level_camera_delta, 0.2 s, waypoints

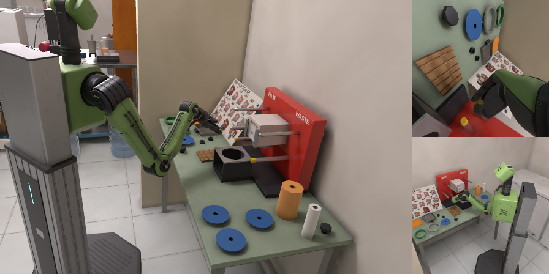R 113 620 1329, 88 48 -2, -13 29 95, 8, tips 16 33 124, 24 54 126, 6 58 125, -10 43 56. Base. Camera 775, 3 44 90, 100 -8 0

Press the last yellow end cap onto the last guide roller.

R517477514488484478492t501512496i498492497m500494497r500500500 B500500500
